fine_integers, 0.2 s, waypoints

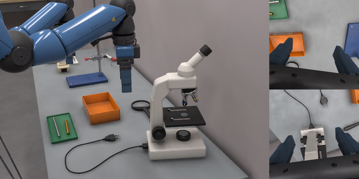R 526 83 1045, 0 0 -100, 0 100 0, 94. L 316 468 1012, 0 0 -100, 0 100 0, 94. Base. Camera 488 -797 1411, 7 91 -41, 100 -9 -3
52568,8250,104454,-1,-31411,-4,9400,31572,46811,101216,-12,-31409,-20,9400,0,0,0

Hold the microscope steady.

52568,8250,104454,0,-31417,6,9400,31139,46448,100616,-14,-31416,-19,9400,-2,56,-1
